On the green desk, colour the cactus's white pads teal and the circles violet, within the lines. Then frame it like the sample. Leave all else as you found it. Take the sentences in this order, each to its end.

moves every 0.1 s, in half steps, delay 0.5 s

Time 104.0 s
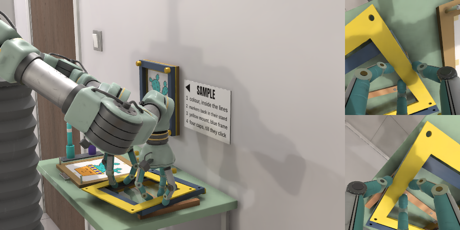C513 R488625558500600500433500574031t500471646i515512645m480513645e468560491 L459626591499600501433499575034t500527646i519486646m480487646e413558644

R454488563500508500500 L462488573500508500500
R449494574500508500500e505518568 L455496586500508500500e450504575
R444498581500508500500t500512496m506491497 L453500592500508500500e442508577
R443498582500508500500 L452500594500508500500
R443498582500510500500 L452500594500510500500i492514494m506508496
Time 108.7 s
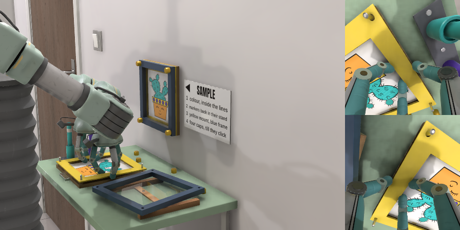C513 R449629618501600501452500588032t500471646i516512646m480513646e459569548 L428629657500600501452500588035t500528646i519487646m479487646e366555688

Rt500498500i516505500m490503500 Lt500503500i514495501m491497501
Ri516505500m491503500 Li515496501m490497501
Ri513504500m493502500 Li513497501m491497501
Ri509503501m498501500 Li511498502m492497502
Rm501500500 Li509498502
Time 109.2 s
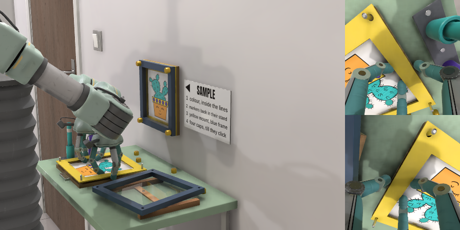C513 R449629618501600500452500588040t500467646i518514646m476515646e459569548 L428630657500600501452499588041t500533646i520485645m477485645e366555688

Ri504501502m503499501
Ri502500502 Li507498502m494498501
hold
Ri501500502 Li506498502m495498501
R500498497i500500501 Li505499502
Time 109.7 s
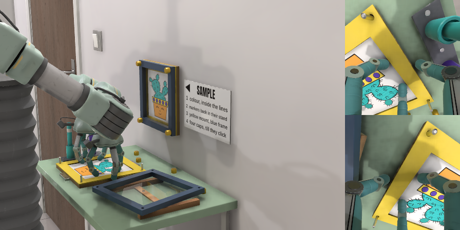C513 R450629618501600500452500588058t500465646i534519645m467518646e459569548 L428629657500600501452500588055t500535646i531482645m470483646e366555688

R500488497i500500501 L499496494m497499501
R500474497i499500501 L499490494m498499501
R500450497i498500500 L499480494i504499502m499499501
R502434494500498500500t500504500i495498499m504498499 L500468497i500499501m503501500
R513434489500492500500i493497499m505497500 L500458497i495501499m505502499
R522448484500482500500t500504500 L501452496t500497500i493502498m505502499
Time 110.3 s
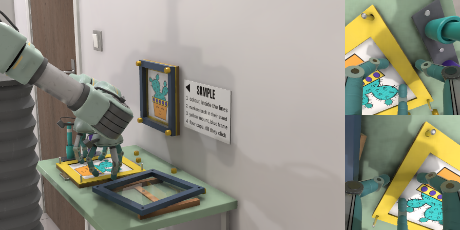C513 R449629618501600500452500588056t500465646i534518647m469517647e459569548 L428629657500600501452500588057t500535646i532482646m467482647e366555688

R534466477500470500500t500500501i498499500m501500500 L501450491t500496500i492503498m506503499
R546482471500462500500t500504499i495497498m505497498e514496471 L503452482
R551492468500458500500t500502500i498499500m501500500e510504465 L506462467t500497500i496503500m504502500
R552498466499456502500t500504499i495497499m505497499e509508464 L510472453500502500500i497502499m504502499
R553500467500456500500t500499501i501501501m499501501 L515484439i498501500m502501500
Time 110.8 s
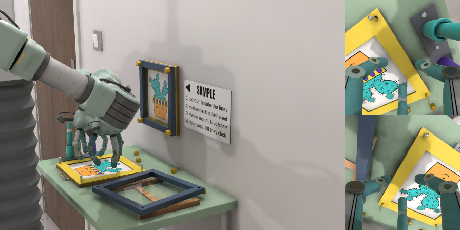C513 R451619617501600500450500586047t500469646i529516647m473515647e464563548 L427624657500600501452499588057t500535646i533482648m468482647e366552689

R555500465500456500500i501501500 L517494428t500497499i496502499m504502499
R555498465500456500500 L519498422t500500501i500500501m500500501
R555498465500454500500 L519500420t500497499i496502499m504502499
R552498466500454500500 L519498420t500501501i501499501m499499501
R552500466500454500500 L517500421
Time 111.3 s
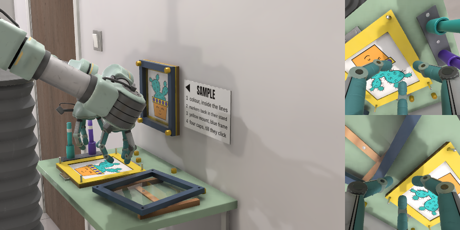C513 R460616611501600501427500568038t500472646i524514646m477513646e468561542 L429616652501600501452499588043t500529646i526485646m475485646e370548690

R552498466500456500500 L517498421i502499501
R553500467500456500500 L517500421499502502500e554514455
R553498467501456498500 L519498420m499500500e552516452
R553500467501456498500 L517500421
R553498467501456498500 L517500421
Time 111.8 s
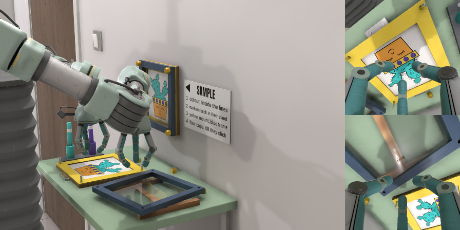C513 R473616604500600501408500540042t500471647i525515646m475514647e470561534 L433616635500600501452499588039t500528646i523486646m477486646e381550684

R553498467500456500500 L517500421
R553498467500456500500 L517498421
R552498469500456500500 L519498422
R551498468500454500500 L516498423498502499500
R551498468501454498500 L518500424
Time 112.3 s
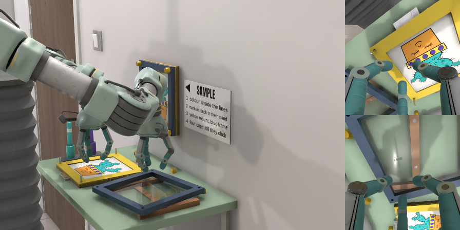C513 R485617597500600501400500508042t500471647i525515646m475514647e471561528 L437617618500600501453499588042t500529647i525486647m475486647e393552674

R552498469500454497500 L516498427
R552498469500456497500e501500498 L515500432e534510443
R552498469498456499500 L512498439e528510448
R551498468500456500500 L510500448
R549498469500456500500 L508498461
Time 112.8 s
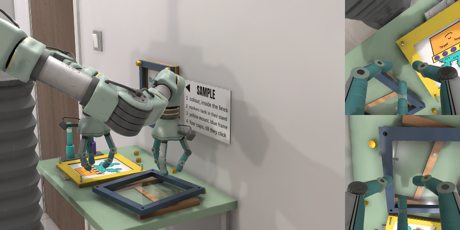C513 R497617590499600501403499474042t500471647i525515646m475514647e472560524 L442617601500600500454499589042t500529647i525486647m475486647e405553662

R547496472500460500500 L504498471
R535496479500468500500 L502498480
R522496486501478498500 L502498484
R510496493501488498500
hold
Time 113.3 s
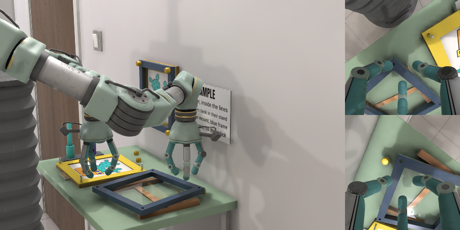C513 R508617583499600500417500444042t500471647i525515646m475514647e473559522 L445617588500600500454500589042t500529647i525486647m475486647e412554650

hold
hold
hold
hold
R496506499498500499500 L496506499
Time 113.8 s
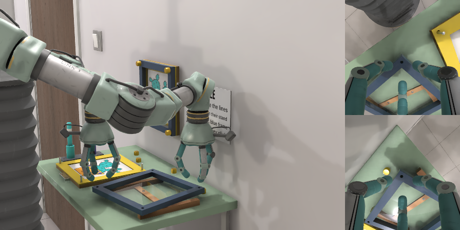C513 R515617579499600501429500429042t500471647i525515646m475514647e474557521 L446617583500600500454500589042t500529647i525486647m475486647e414554646

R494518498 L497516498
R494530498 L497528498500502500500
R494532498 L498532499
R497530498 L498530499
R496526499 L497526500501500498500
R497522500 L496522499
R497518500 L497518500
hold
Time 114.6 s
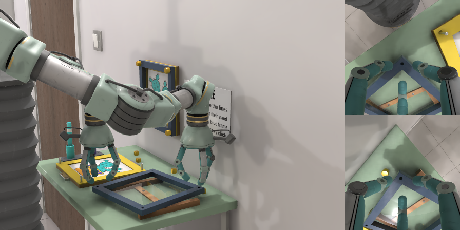C513 R515620579500600500430500429042t500471647i525515646m475514647e473559522 L446620583500600500454500589042t500529647i525486647m475486647e413556645

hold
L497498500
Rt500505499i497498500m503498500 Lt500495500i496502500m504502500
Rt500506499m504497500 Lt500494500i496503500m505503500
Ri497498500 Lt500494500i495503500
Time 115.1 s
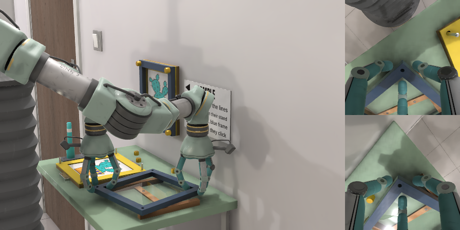C513 R515627578499600500430500429042t500471647i525515646m475514647e471561523 L446626583500600501455500589042t500529647i525486647m475486647e412560643

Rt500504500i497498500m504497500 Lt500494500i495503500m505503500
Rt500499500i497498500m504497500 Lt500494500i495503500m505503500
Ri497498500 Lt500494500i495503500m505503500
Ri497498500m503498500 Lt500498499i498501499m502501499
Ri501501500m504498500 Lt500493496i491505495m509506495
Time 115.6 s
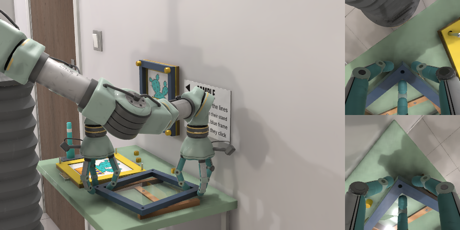C513 R515627579499600500430500429037t500474646i523514646m477514646e471561523 L446627583500600501455500589036t500525647i522487647m477487647e411561643

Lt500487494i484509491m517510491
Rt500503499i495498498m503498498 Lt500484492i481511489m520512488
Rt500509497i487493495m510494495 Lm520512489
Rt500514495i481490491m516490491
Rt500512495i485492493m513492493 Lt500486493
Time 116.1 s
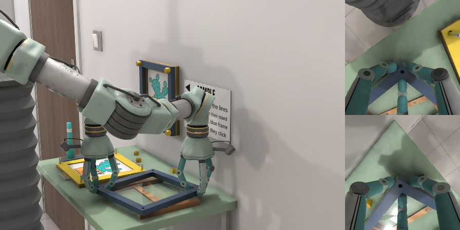C513 R515627579499600500430500429031t500474646i520511646m481511646e471561523 L446627583500600501455500589026t500520648i518489648m481489648e411561643

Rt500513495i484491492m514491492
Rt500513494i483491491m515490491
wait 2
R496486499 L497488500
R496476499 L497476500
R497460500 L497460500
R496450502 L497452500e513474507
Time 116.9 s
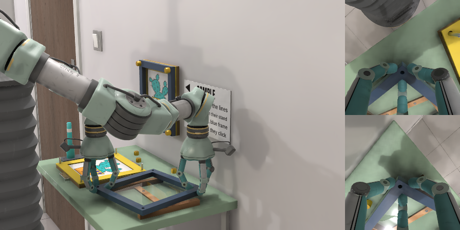C513 R515627578500600500430500429025t500477645i518510645m485509645e471561523 L446627583500600501455500589023t500518646i516491646m482489646e411561643

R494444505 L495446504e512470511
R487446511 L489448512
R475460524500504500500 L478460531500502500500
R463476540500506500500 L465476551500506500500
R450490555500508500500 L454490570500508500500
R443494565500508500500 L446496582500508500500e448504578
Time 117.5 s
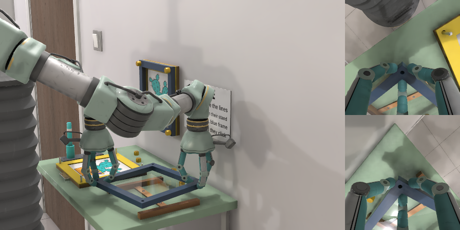C513 R515621578500600500430500429025t500477645i518510645m485509645e472560522 L446621583500600501455500589023t500518646i516491646m482489646e413557644

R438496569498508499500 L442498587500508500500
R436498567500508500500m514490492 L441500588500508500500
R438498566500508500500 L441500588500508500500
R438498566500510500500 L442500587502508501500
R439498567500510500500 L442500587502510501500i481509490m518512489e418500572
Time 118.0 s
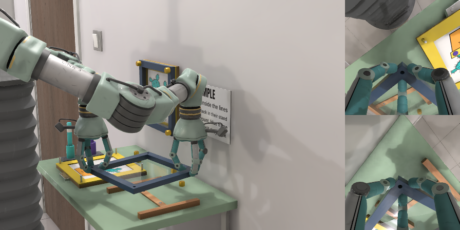C513 R509616585500600500428500431025t500477645i518510645m485509645e473557524 L440615592501600501457500591023t500518646i516491646m482489646e411552653

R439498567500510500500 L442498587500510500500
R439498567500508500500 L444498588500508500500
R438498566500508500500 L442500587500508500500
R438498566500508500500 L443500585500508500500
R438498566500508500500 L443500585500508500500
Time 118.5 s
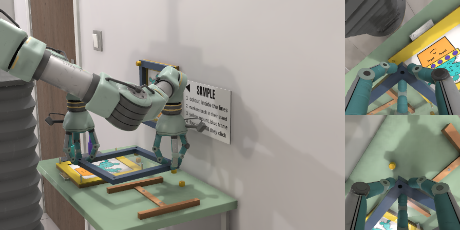C513 R496616600500600500423500436025t500477646i518510645m485509645e471559533 L428616611500600501463500593023t500518646i517491646m482489646e397553671

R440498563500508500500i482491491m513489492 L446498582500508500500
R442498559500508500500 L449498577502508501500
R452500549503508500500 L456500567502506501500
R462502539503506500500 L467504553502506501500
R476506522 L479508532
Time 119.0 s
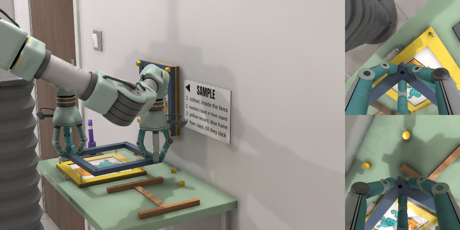C513 R484616615500600499420500441025t500477646i518510645m485509645e467560546 L416616631500600500469500595023t500518646i516491646m482490646e377551685

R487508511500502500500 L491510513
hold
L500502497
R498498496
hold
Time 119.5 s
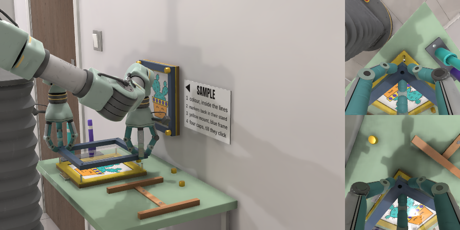C513 R474617627500600500417500444024t500477646i518510645m485509645e462559557 L407617646500600500474500597023t500518646i516491646m482490646e358547694

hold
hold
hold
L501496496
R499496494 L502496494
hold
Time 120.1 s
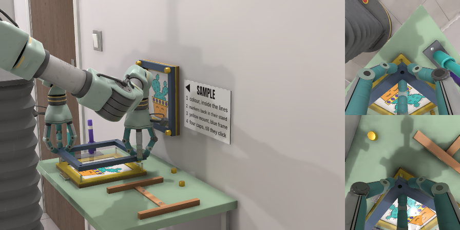C513 R472619629500600500417500445024t500477646i518510645m485509645e460560559 L406619648500600501475499597023t500519646i516491646m482490646e355548694

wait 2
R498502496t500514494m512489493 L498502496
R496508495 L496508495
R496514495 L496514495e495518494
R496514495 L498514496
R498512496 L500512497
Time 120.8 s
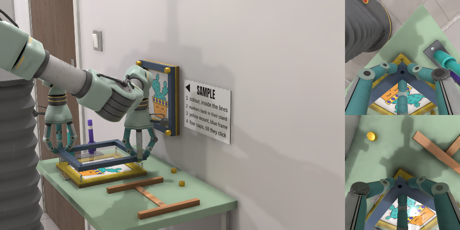C513 R473619628500600500417500445025t500477646i518510645m485509645e460560559 L406619647500600501475499597023t500519646i516491646m482490646e356548694

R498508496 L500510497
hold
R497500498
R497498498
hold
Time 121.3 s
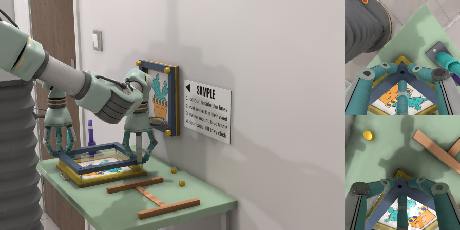C513 R472622628500600500417500445025t500477646i518510645m485509645e459561558 L406621647500600501475499597023t500519646i516491646m482490646e355550693

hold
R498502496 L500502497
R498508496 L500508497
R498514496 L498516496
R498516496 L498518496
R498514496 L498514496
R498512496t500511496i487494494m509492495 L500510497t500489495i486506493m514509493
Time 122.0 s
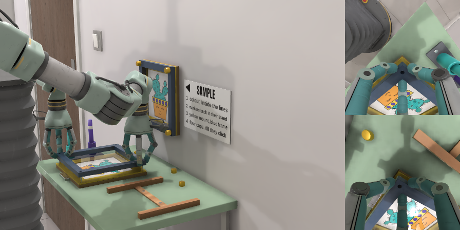C513 R472623628500600500417500445025t500476646i518509645m485508645e459562558 L406623647500600501475499597023t500519646i516491646m482490646e354551693

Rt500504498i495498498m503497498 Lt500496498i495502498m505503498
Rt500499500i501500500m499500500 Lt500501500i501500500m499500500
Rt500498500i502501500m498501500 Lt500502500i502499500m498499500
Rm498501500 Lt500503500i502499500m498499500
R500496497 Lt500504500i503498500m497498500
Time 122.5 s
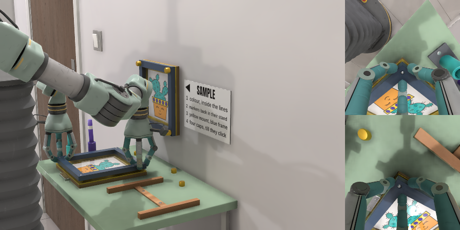C513 R472626628500600500417500445025t500476646i518509645m485508645e458563559 L406626647500600500475499597023t500519646i516491646m482490646e354553692

Ri500501500 Lt500505500i504497500m496497500
L500498497m498498500
Lm499500500
hold
Li501500500
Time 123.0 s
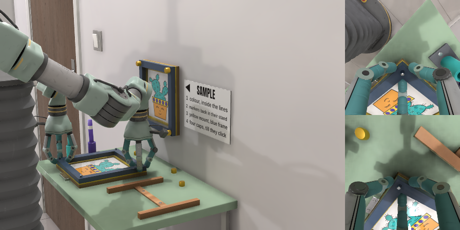C513 R472627628500600500417500445030t500473646i520510646m483509645e457564559 L406627647500600501475499597029t500522647i519489646m479488647e354554692

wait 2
R498490496t500501500i498500500m500501500 L500484497t500498499i497502499m503501499
R498482496t500506498i493497497m505498498 L500472497t500493498i491505497m509505497
R500470497i492496497m506497497 L507454500t500497499i497502499m504502499
R500462497t500504499i495498499m504498499e505490504 L514446505501502498500t500493498i492505497m509505497
R506456495i499500500m500500501 L523452509508510496500t500503502i504498502m497498502
R513458492t500497502i507504503m493504503 L529466511516520495500t500503502
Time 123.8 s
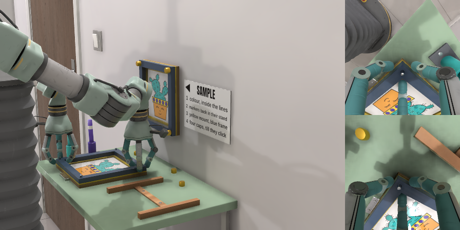C513 R472627628500600500416500445030t500473646i520511646m482510645e457564559 L406627647500600501475499597038t500526647i523487647m476487647e354554692

R517466490506496495500 L538482513525530493500
R517476490511494488500 L543490516527534493500
R515484489516490482500 L548494520527534493500
R514488491517490480500 L549494521527534493500
R514490491517488480500 L549496521526534492500
